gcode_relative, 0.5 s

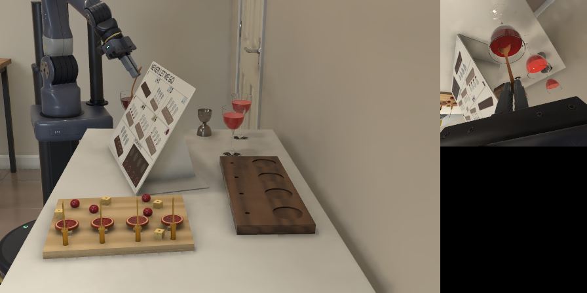R 416 201 1034, 43 42 -80, -70 71 0, 7. Base. Camera 2107 -201 1348, -88 37 -31, 38 93 3

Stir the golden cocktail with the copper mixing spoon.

G91 G1 X-17.6 Y0.7 Z0.3 A0.0 B0.0 C0.0 S0.5
